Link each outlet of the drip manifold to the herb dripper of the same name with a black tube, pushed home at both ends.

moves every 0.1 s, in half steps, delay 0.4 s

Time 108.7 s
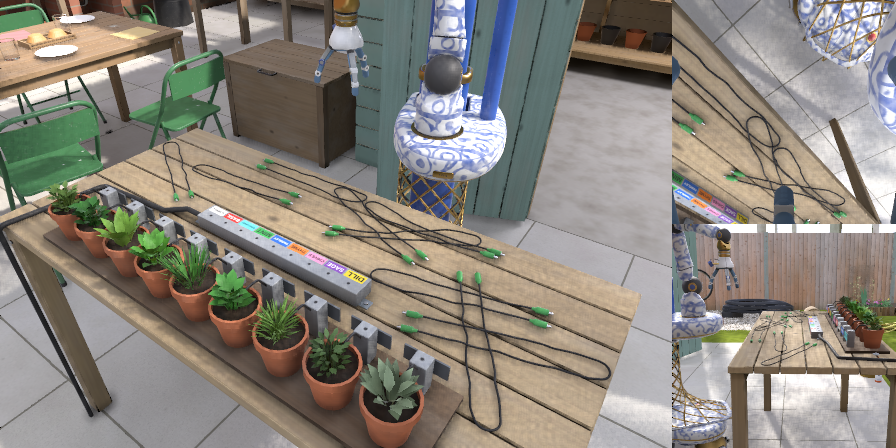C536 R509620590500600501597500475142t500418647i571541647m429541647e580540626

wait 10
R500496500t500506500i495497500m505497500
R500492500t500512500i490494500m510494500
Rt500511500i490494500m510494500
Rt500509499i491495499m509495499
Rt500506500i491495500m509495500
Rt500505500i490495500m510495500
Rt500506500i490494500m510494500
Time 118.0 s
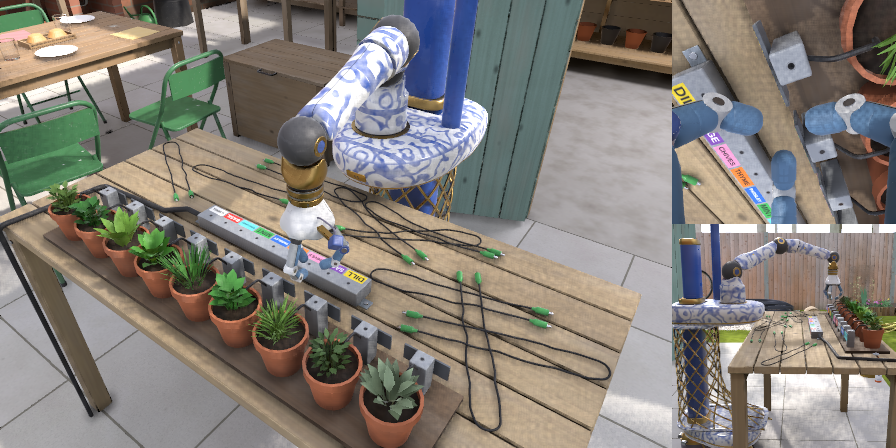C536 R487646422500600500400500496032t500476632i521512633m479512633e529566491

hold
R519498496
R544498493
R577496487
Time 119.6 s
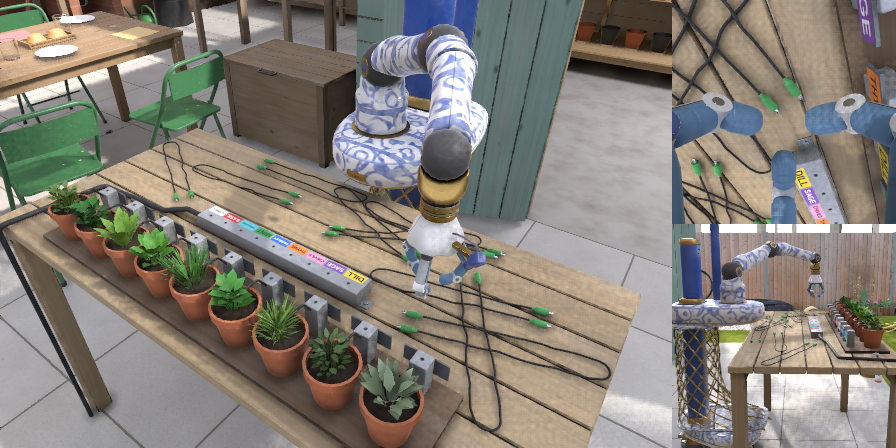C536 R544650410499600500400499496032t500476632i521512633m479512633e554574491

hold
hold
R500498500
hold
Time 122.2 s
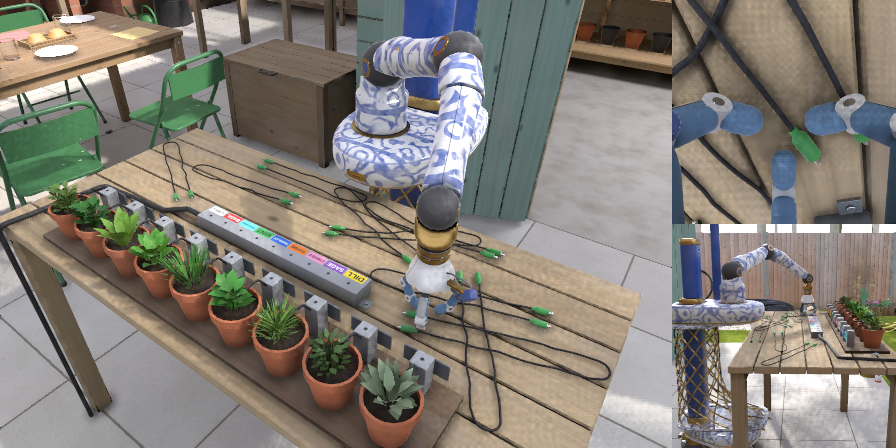C536 R542682425500600500401500486032t500476632i521512633m479512633e560575492

hold
Rt500503500i498499500m502499500
Rt500505500i496498500m504498500
hold
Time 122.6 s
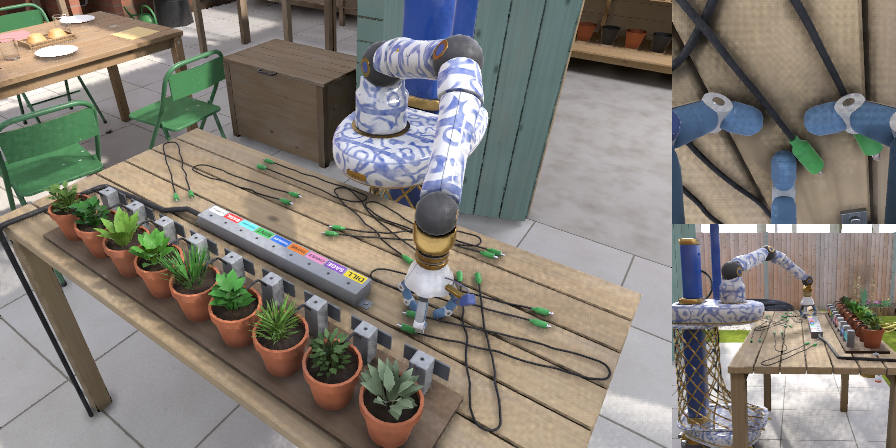C536 R542683425500600500401500486032t500476632i521511632m480512632e560576492

Rt500504501i496498501m504498501
Ri496498501m503498501
Rt500503501i496498501m503498501
Rt500504500i496498500m504498500
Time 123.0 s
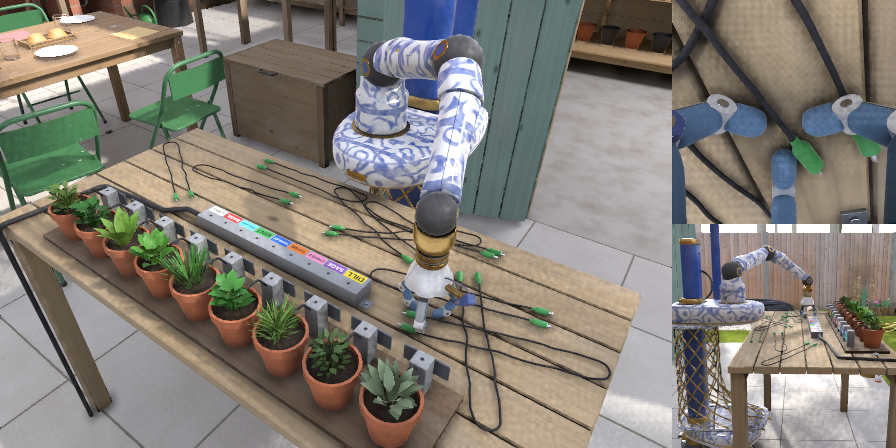C536 R542683425500600499401500486026t500479632i519510632m482510632e560576492

Rt500504500i495498500m504498500
Rt500504500i495498500m504498500
Rt500504500i496498500m504498500
Rt500504500i501500500m504498500
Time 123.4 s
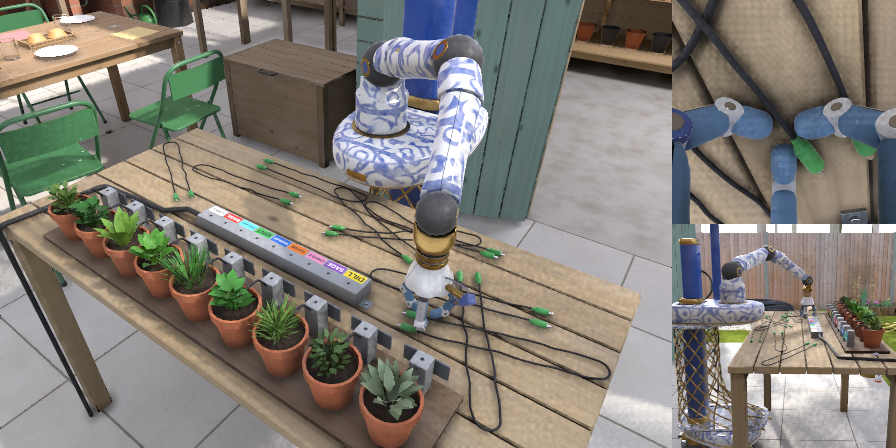C536 R542683425500600500401500486017t500483633i514508633m485508632e560576492

Rt500505500i501500500m504498500
Rt500505500m500501500
Rt500505500m499501500
Rt500505500
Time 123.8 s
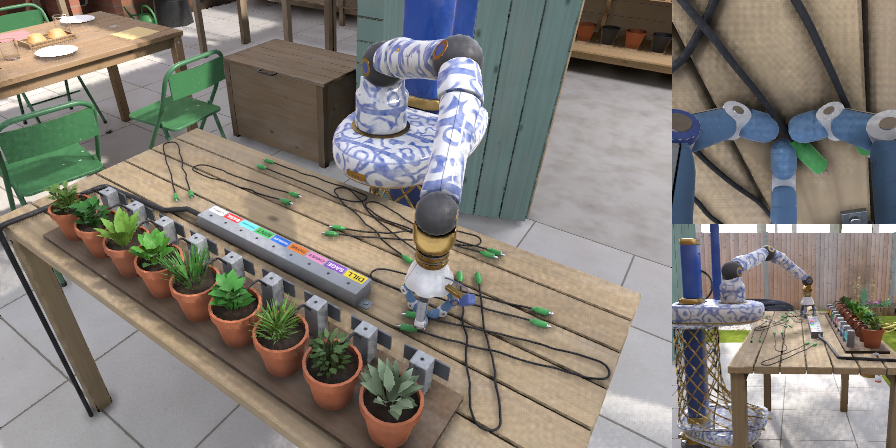C536 R542683425500600500401500486009t500488633i510506633m489506632e560576492

Rt500505500
Rt500505500
Rt500505500
Rt500502499i498497499m503498499
